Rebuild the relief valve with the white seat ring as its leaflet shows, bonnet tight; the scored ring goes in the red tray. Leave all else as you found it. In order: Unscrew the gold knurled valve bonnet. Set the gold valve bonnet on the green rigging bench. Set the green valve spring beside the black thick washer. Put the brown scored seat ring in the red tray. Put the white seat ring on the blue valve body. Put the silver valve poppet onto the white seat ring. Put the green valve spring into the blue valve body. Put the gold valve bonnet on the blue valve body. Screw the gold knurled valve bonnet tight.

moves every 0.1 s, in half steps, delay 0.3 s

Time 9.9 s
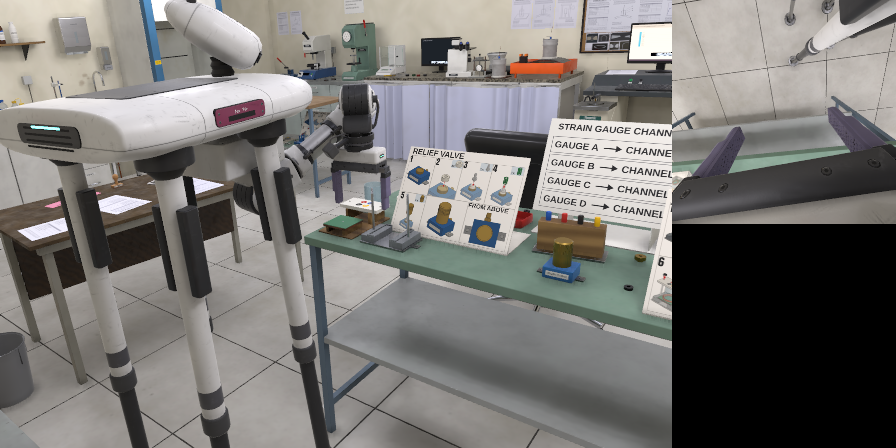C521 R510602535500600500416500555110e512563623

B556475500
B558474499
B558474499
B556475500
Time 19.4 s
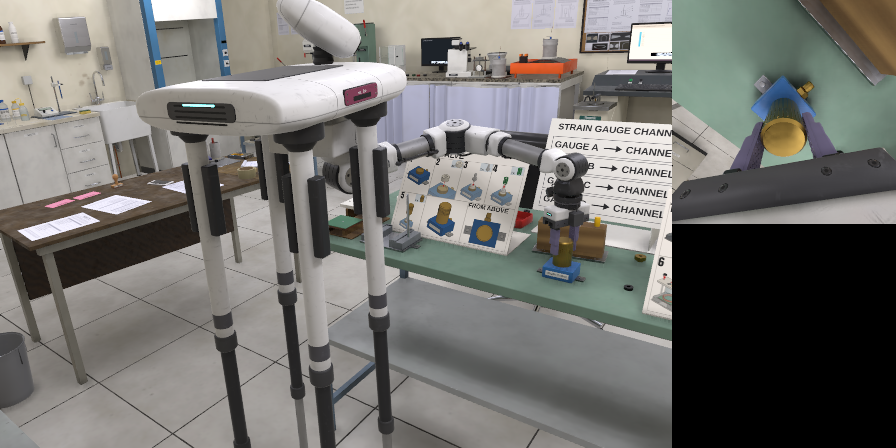C521 R643659578500600500594500535048e584591646

R500502500500508500500
R500500500500546500500
R500500500500588500500
R500500500499606502500
R500500500499610502500
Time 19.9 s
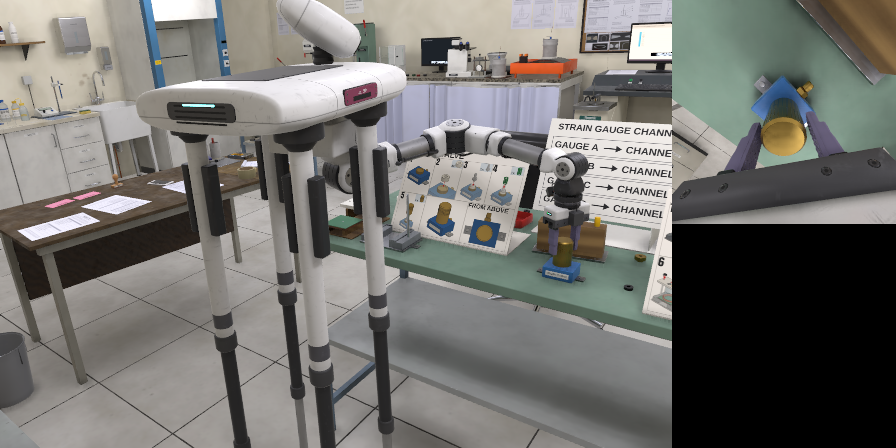C521 R643659578500600500594500533057e584591646

R500500500500612500500
R500500500500612500500
R500500500500612500500
R500502500500612500500
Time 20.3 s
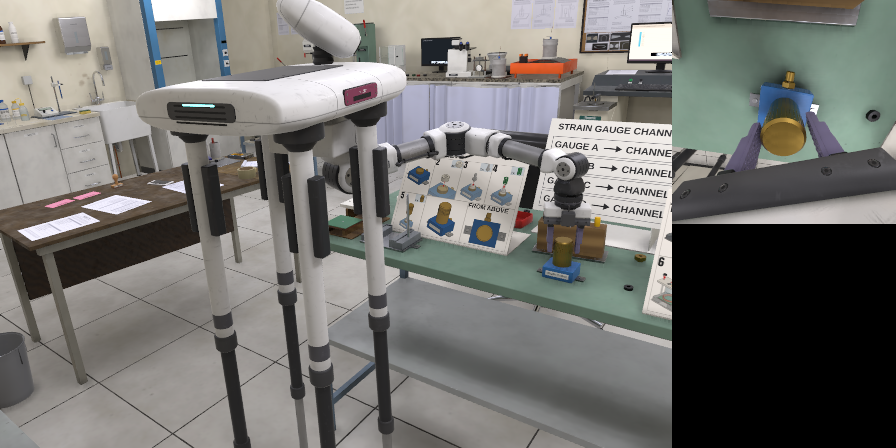C521 R643659578500600500593500462057e584593646

R499502502500610500500
R500500500499610502500
R500498500499612502500
R500500500500612500500
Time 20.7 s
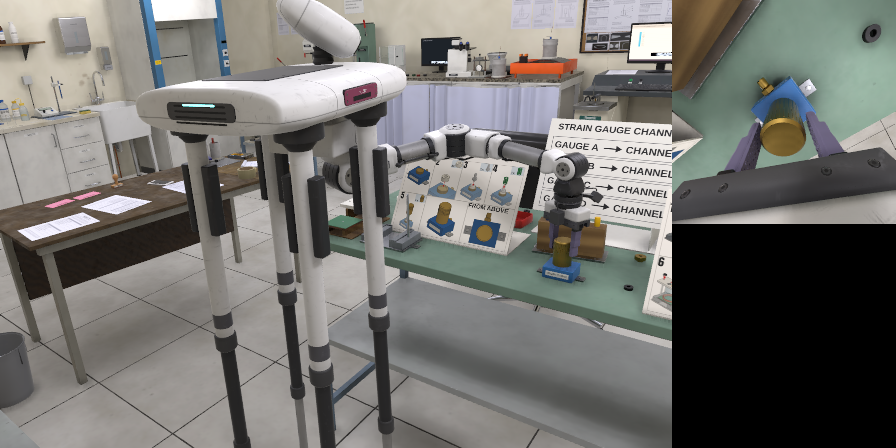C521 R643659578500600500534500406057e585594646

R500500500500612500500
R500500500499612502500
R500502500499610502500
R500502500499610502500
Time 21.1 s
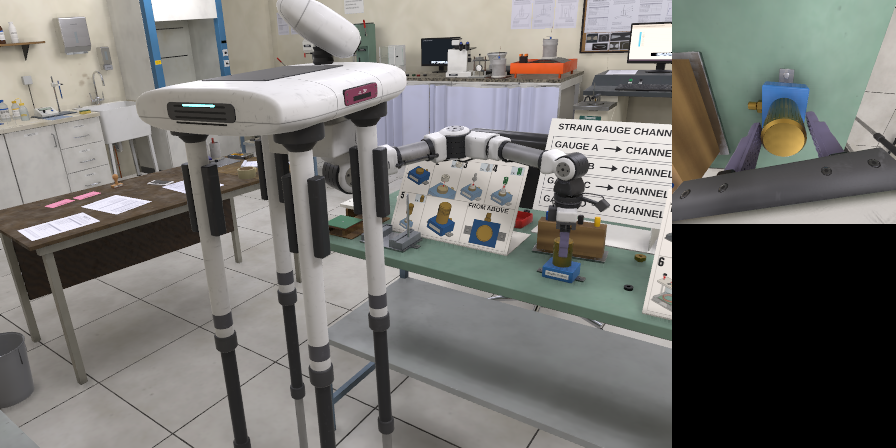C521 R643659578500600500453500412057e585596647

R500500500500612500500
R500498500498612499500
R500500500499610502500
R500500500499610502500
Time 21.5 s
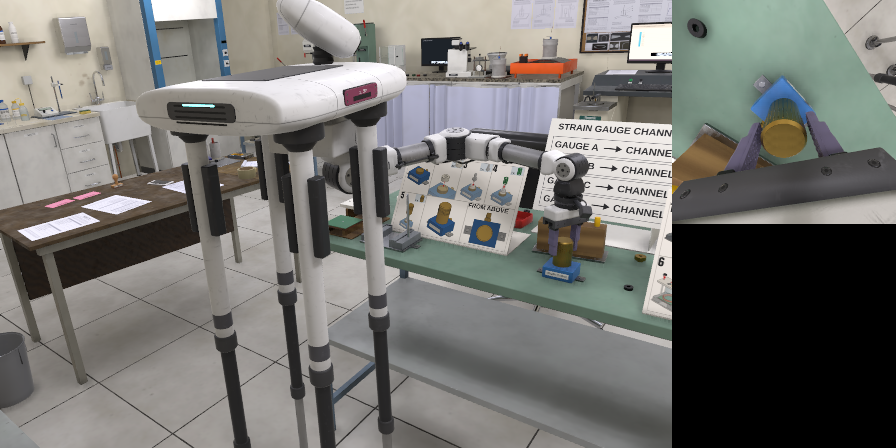C521 R643659578500600500403500475057e585597647

R500500500499612502500
R500500500500604500500
R500500500500566500500
hold
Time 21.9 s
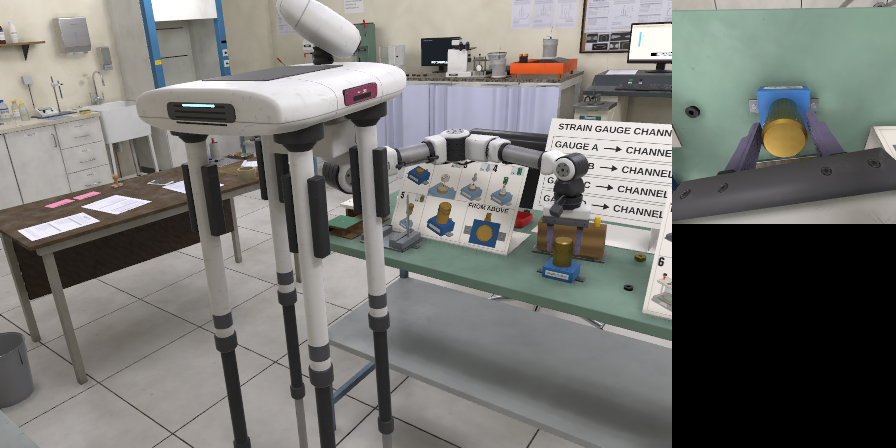C521 R643659578500600500411500545057e585598647

hold
R500502500500500500482
hold
hold
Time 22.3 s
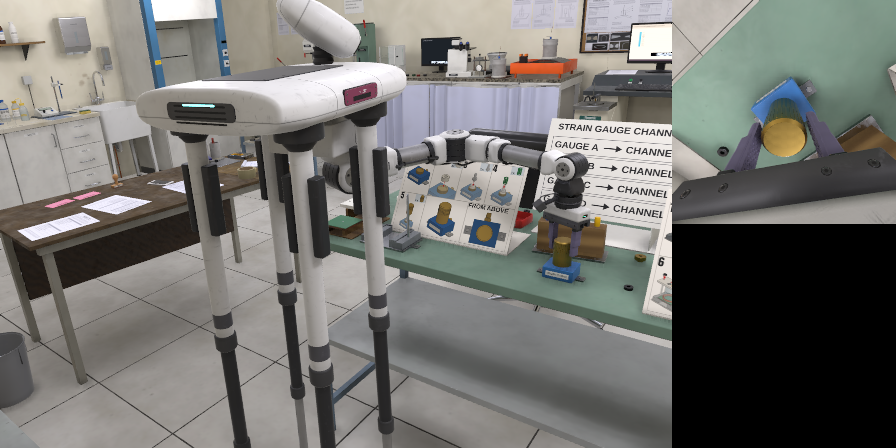C521 R643659578500600500453500588057e585598647

hold
R500500500500492500500
R500500500500454500500e503506497
R500498500502412501500
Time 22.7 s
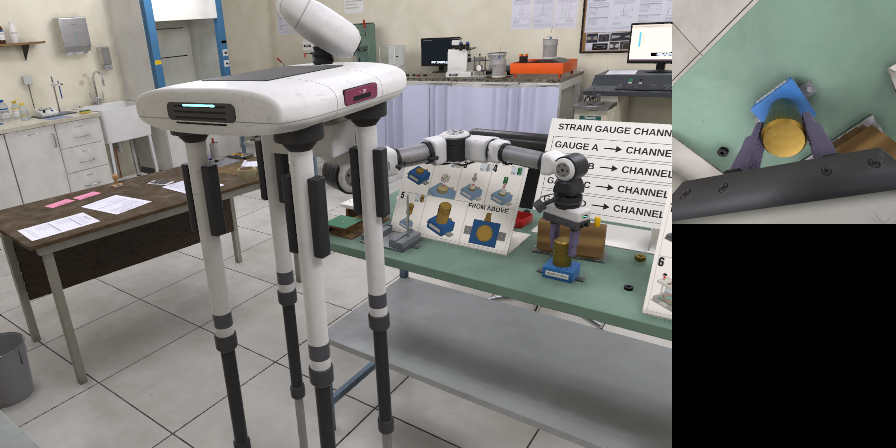C521 R643659578500600500453500588048e585598647

R500498500502392501500
R500498500502388501500
R500498500502388501500
R500498500502388501500
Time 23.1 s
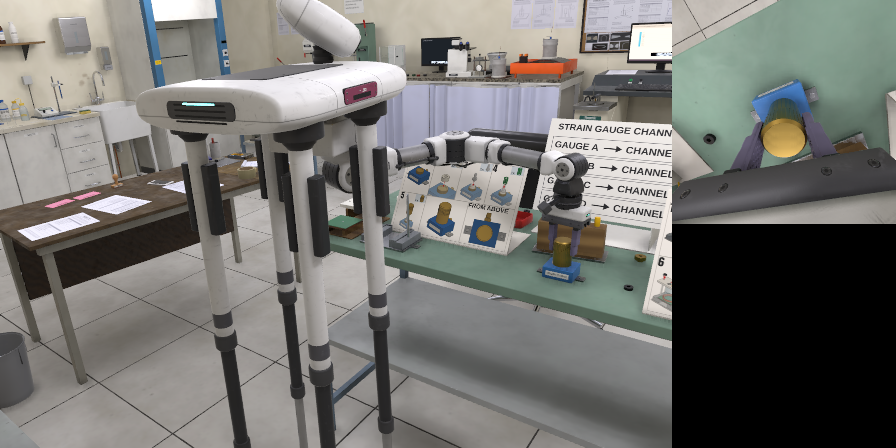C521 R643659578500600499426500568048e585599647

R500498500502388501500
R500498500502388501500
R500498500502388501500
R500498500500388500500
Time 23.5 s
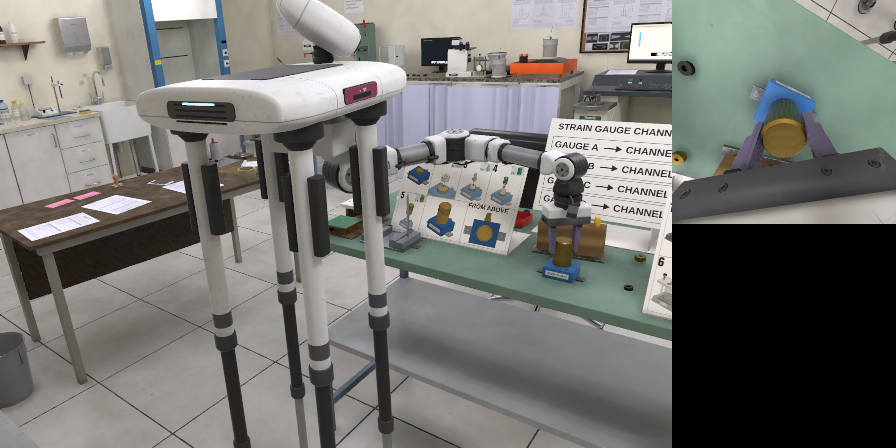C521 R643659578500600499400500491048e585598647

R501498498501388498500
R500498500501388498500
R500498500501388498500
R500498500503388499500
